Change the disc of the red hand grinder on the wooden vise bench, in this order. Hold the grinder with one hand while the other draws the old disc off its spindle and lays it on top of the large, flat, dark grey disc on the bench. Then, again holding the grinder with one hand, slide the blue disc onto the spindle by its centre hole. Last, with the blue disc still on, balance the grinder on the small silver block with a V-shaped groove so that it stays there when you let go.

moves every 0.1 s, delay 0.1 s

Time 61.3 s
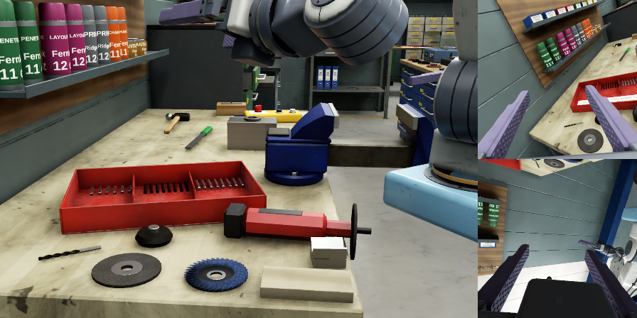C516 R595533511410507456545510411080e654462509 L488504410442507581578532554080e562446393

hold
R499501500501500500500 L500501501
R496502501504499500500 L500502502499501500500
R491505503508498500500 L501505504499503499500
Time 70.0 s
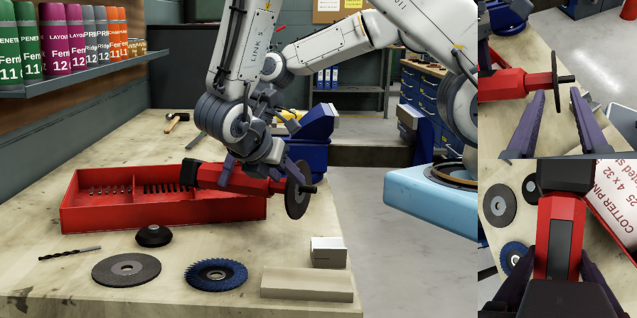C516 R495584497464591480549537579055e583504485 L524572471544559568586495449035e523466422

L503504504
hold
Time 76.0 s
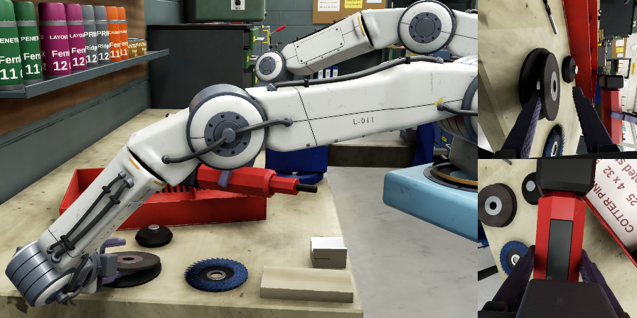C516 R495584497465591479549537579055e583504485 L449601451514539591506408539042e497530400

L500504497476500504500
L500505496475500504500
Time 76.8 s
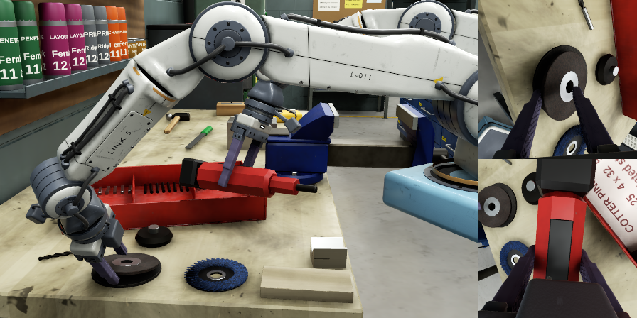C516 R495584497465591479549537579055e583504485 L448604449509579560512439579042e498506410

L500487485501500500500
L514484491508500499500
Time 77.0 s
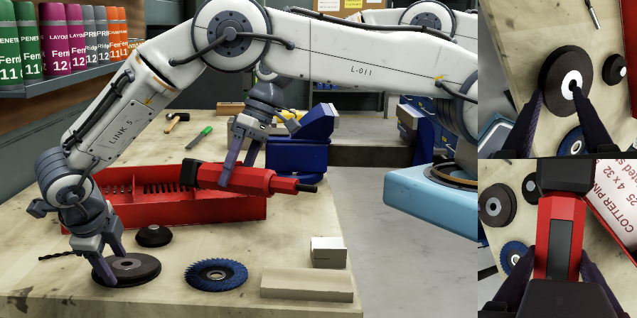C516 R495584497465591479549537579055e583504485 L448604447509583555513444582042e499504411

L532486501512500498500
L550491512515500497500
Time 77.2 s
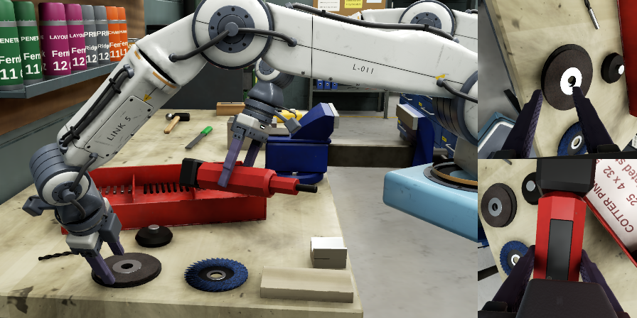C516 R495584497465591479549537579055e583504485 L448601445509581558513442580042e499503408

L562495519516500497500
L569497522517500497500
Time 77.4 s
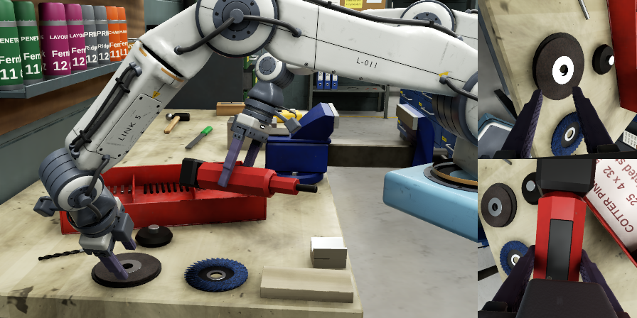C516 R495584497465591479549537579055e583504485 L455600446510576564512435575042e501499407

L571498523517501497500
L568498522517501497500
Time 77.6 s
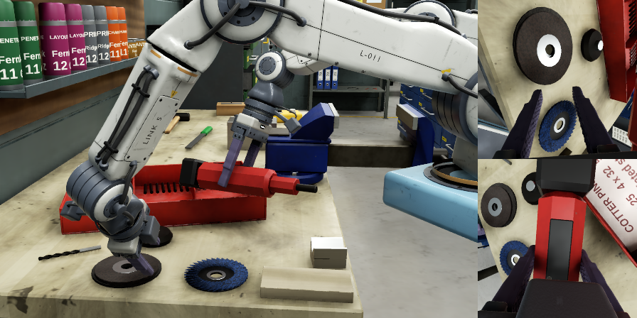C516 R495584497465591479549537579055e583504485 L466599450511570571511429569042e502495406

L563499520515501497500
L550500516512500498500
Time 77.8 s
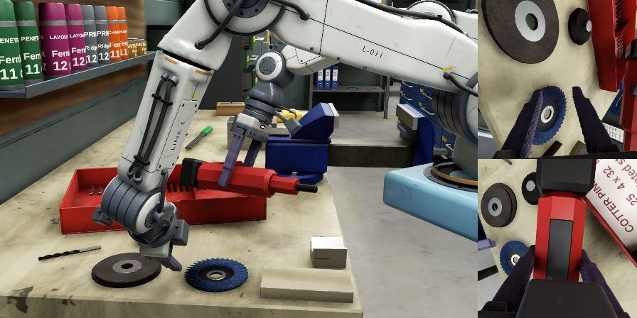C516 R495584497465591479549537579055e583504485 L477599454512563577510422562042e503493406

L536502511508500498500
L520502506505500499500
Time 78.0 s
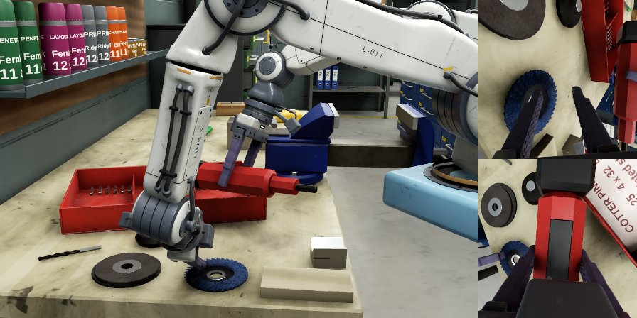C516 R495584497465591479549537579055e583504485 L486599457513557581509418556042e503494406

hold
hold
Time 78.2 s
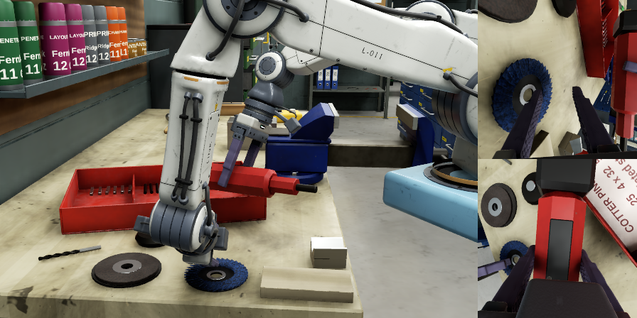C516 R495584497465591479549537579055e583504485 L491600458513554583508416553042e502495406

hold
hold
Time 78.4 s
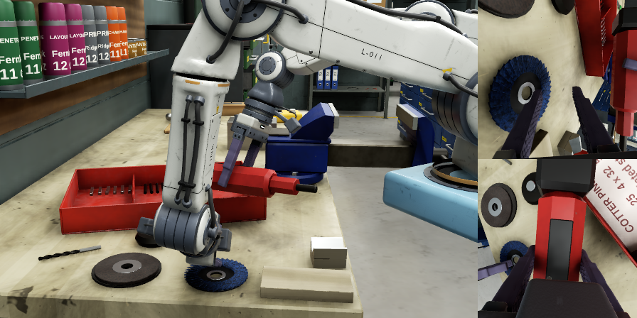C516 R495584497465591479549537579055e583504485 L491600458513553584508415552042e502495406

L500504500
L500509500
L500513500
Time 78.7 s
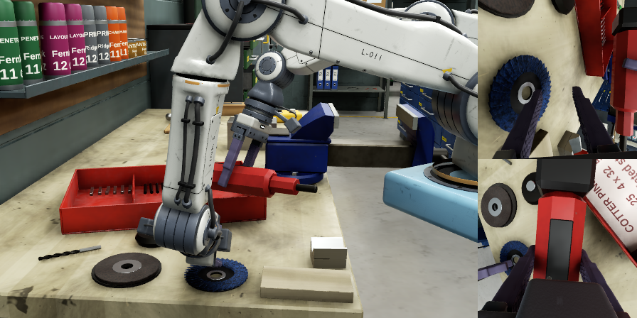C516 R495584497465591479549537579055e583504485 L491600458513553584508415552042e502495406

L500514499
L500510494
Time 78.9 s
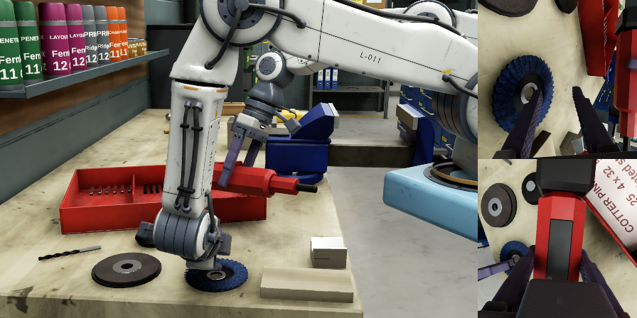C516 R495584497465591479549537579055e583504485 L491602458513553584508415552042e501497406

L499505487
L498501478
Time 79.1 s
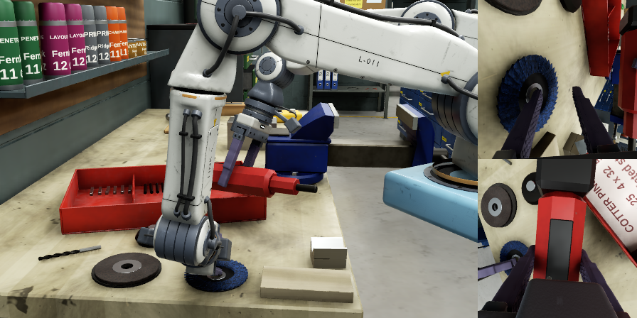C516 R495584497465591479549537579055e583504485 L491604458514553584508415552042e501499405

L498500470
L497500467
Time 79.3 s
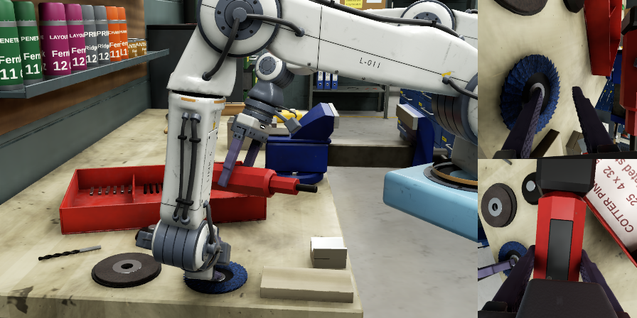C516 R495584497465591479549537579055e583504485 L491604455513553584508415552042e501499403

L497500466
L498500470
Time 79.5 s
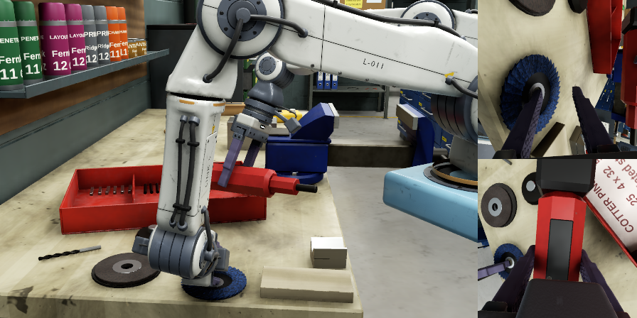C516 R495584497465591479549537579055e583504485 L491604450513553584508415552042e501500399

L498499475
L500495485
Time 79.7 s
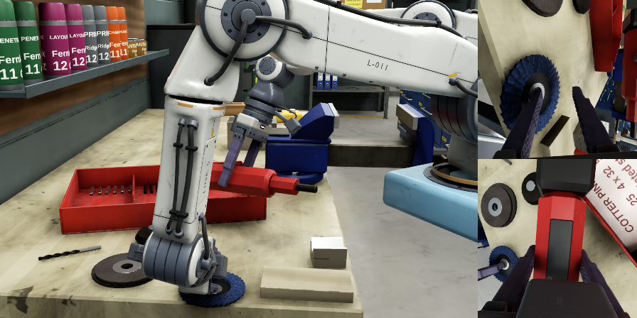C516 R495584497465591479549537579055e583504485 L490604445513553584508415552042e502500395

L499490491501501500500
L497488485505501499500
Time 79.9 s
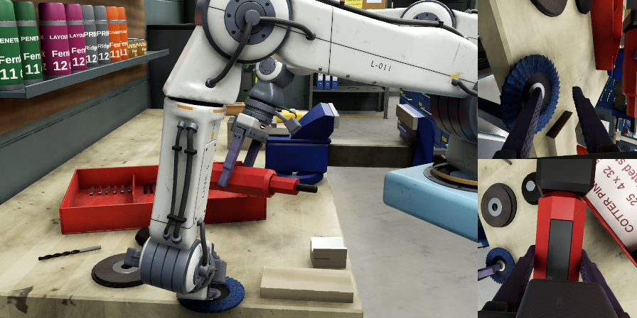C516 R495584497465591479549537579055e583504485 L490604441513553584508415552042e502500392

L493489473509501498500
L491492460513501497500
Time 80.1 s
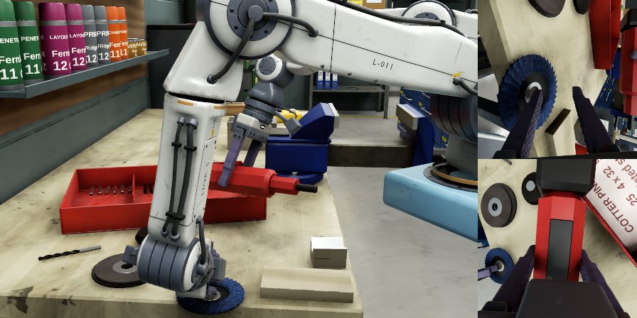C516 R495584497465591479549537579055e583504485 L490602440514552584508414551042e503499391

L490494455514502497500
L492495461513502498500
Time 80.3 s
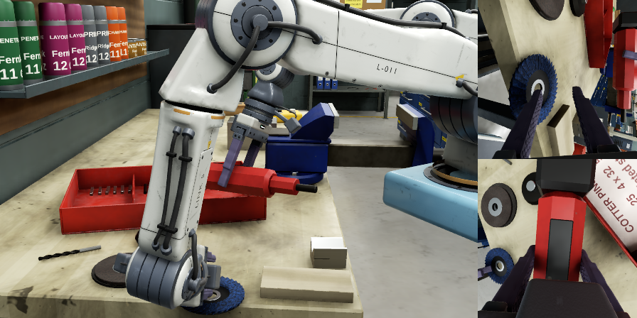C516 R495584497465591479549537579055e583504485 L488601434515546587507411546042e503502386

L494497472509501498500
L497498484506501499500
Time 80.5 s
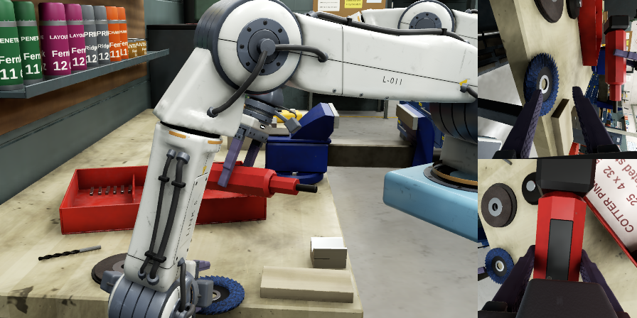C516 R495584497465591479549537579055e583504485 L487600427517539591506408538042e504508380

hold
L500499497501500500500
